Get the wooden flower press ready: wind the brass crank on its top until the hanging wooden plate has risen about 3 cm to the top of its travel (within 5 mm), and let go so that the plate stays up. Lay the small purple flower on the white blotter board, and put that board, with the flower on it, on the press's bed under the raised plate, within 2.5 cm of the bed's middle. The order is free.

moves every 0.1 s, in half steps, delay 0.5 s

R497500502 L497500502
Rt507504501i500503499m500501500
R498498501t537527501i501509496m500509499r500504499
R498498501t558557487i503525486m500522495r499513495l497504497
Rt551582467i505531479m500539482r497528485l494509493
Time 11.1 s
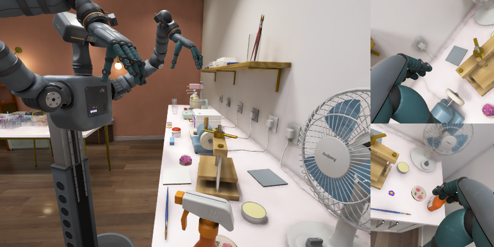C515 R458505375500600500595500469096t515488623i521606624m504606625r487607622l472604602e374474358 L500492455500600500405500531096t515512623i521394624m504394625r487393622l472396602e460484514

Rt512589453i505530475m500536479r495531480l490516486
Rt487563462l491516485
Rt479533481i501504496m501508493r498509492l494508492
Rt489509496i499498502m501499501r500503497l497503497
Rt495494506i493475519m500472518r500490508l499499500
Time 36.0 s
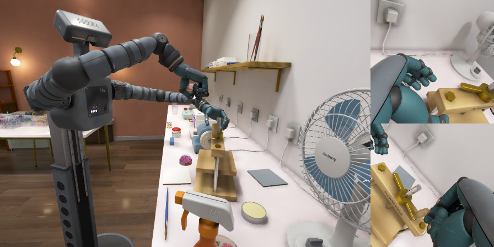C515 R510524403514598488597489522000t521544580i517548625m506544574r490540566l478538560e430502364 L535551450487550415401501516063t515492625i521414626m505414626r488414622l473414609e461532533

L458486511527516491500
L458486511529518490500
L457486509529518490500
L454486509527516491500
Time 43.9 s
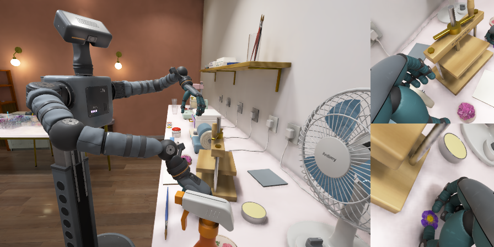C515 R511605372494600501597506477012t518526607i518563608m506544574r490540566l479539560e426539359 L507543462483595473416500554067t515494624i521413626m504412625r488412622l473411609e456518540

Rm500500497r500501498l501501498
Rm500500497r500501498
Rl500500499
L497500499
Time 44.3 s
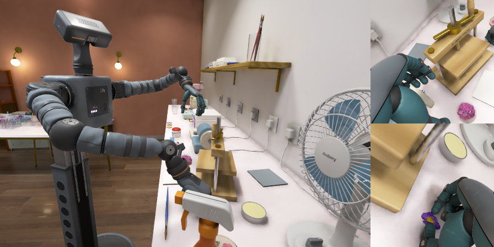C515 R511605372494600501597506477007t518530606i518560607m506544572r490540563l478539557e426539359 L507543462483595473416500554067t515494624i521413626m504412625r488412622l473411609e456518540

Ri501497499
Rm500500499r500501499l500500499
hold
Ri500497499
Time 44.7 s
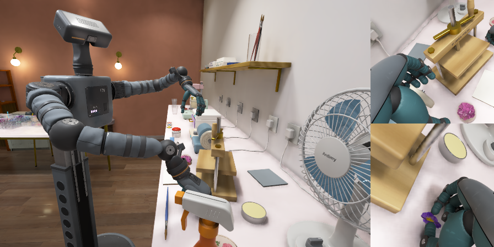C515 R511605372494600501597506477006t518531606i518560607m506544568r490541561l479540555e426539359 L507543462483595473416500554067t515494624i521413626m504412625r488412622l473411609e457518540

hold
hold
hold
hold
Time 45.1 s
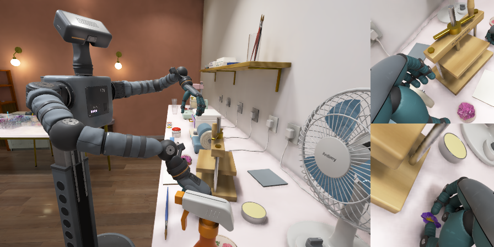C515 R511605372494600501597506477006t518531606i519559607m506544567r490541560l478540554e426539359 L507543462483595473416500554067t515494624i521413626m504412625r488412622l473411609e456518540

hold
hold
R496492500
R496482500
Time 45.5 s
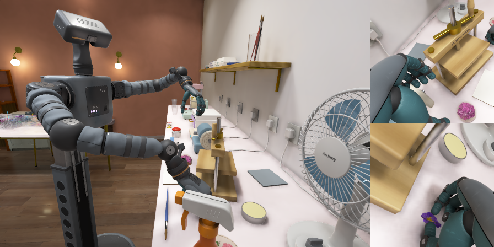C515 R511605372494600501597506477006t518531606i518559607m506544567r490542560l478540554e426539359 L507543462483595473416500554067t515494624i521413626m504412625r488412622l473411609e456518540

R496468500t500501500i501497499
R492456502t500502500i500499500
R474458515i500499500
R465474523t500504501i500497502m500500508r500499507l500499506
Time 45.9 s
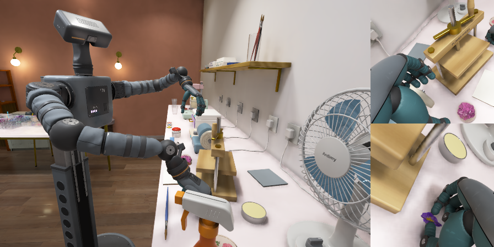C515 R511605372494600501597506477006t518531606i518559607m506544567r490542560l478540554e426539359 L507543462483595473416500554067t515494624i521413626m504412625r488412622l473411609e456518540

Rt500504501i500497501
R495498503t500504501i501496501
R497500499t500504500i501496500
Ri500497500
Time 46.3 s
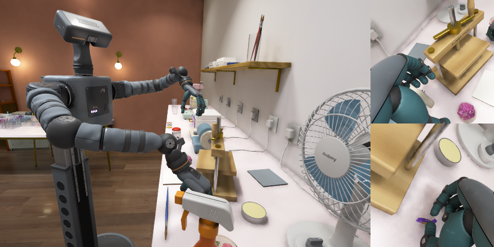C515 R510597373494600501597506477003t518532606i519557607m506544567r490542560l478540554e424535356 L507543462483595473416500554067t515494624i521413626m504412625r488412622l473411609e456518540

Rt500503500
Rt500504500
Rt500505499
Rt500501498i501498498m500500499r500500499
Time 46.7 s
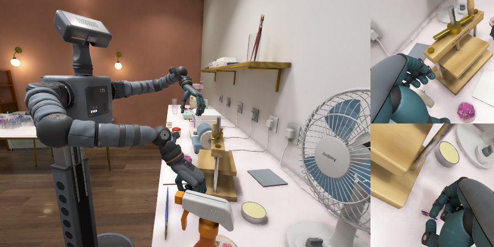C515 R506595375494600501597506477000t518536607i519554608m506543574r490541566l478539559e423535355 L507543462483595473416500554067t515494624i521413626m504412625r488412622l473411609e456518540

Rt500502498i501497498m500500497r500500497l501500498
Rl501500497
Rm500500497r500500497
Rm500500497r500500497l500500498
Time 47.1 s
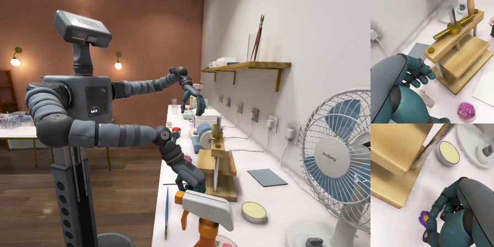C515 R506595375494600501597506477000t518539607i519552609m506544575r490541566l478539560e423535354 L507543462483595473416500554067t515494624i521413626m504412625r488412622l473411609e456518540

R499498498t500502499
R504494491t500496502i499504500m500500499r499500500
R508490486502500499500t499488501i498515501m500500503r500500502l500500502
R506492490t498481501i498518500m500499504r500501503
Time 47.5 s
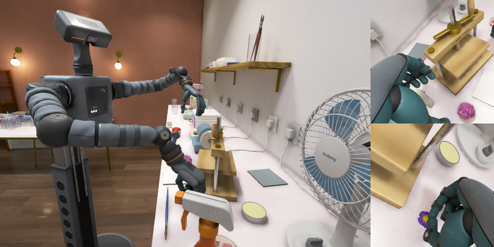C515 R506595375494600501597506477000t518540606i520551608m506544572r490541564l479539558e423535354 L507543462483595473416500554067t515494624i521413626m504412625r488412622l473411609e456518540

Rt499483500i497519500r500500502
Ri498512499m500500502r500500502l500500502
Rt500496499
hold
